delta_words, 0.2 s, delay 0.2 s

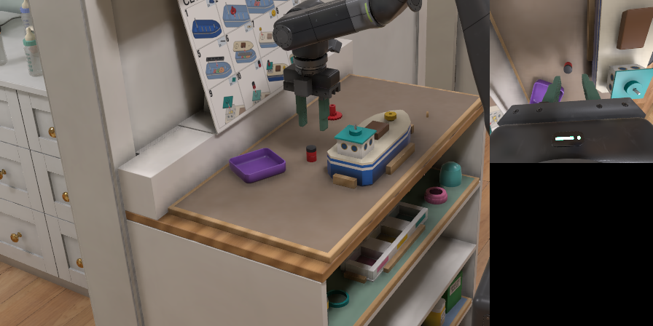R 87 747 1572, 0 100 0, 83 0 -56, 40. Base. Camera 857, -4 47 88, 100 8 0

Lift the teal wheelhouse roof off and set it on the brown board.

R right 51 up 46 near 46 tipaway 0 B500500500
